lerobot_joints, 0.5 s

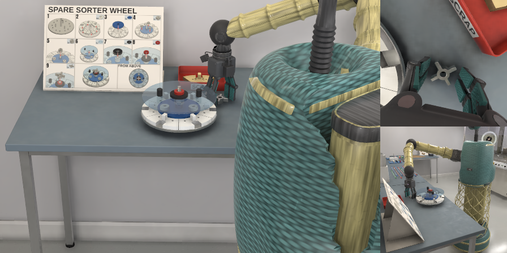R joints 115 51 47 100 -77 -66 -137, 757 -353 21, 0 -1 -100, -5 -100 1, 68. Torso joints 618. Base. Camera -723 932 958, 69 -54 -47, -61 -79 2
{"j1.pos": 115.3, "j2.pos": 50.8, "j3.pos": 47.3, "j4.pos": 99.5, "j5.pos": -77.2, "j6.pos": -66.2, "j7.pos": -136.8, "grip.pos": 60, "t1.pos": 617.7, "forward.pos": 0.0, "left.pos": 0.0, "turn_left.pos": 0.0}

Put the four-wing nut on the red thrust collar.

{"j1.pos": 115.3, "j2.pos": 50.8, "j3.pos": 47.3, "j4.pos": 99.4, "j5.pos": -77.1, "j6.pos": -66.2, "j7.pos": -136.9, "grip.pos": 32, "t1.pos": 617.6, "forward.pos": 0.0, "left.pos": 0.0, "turn_left.pos": 0.0}
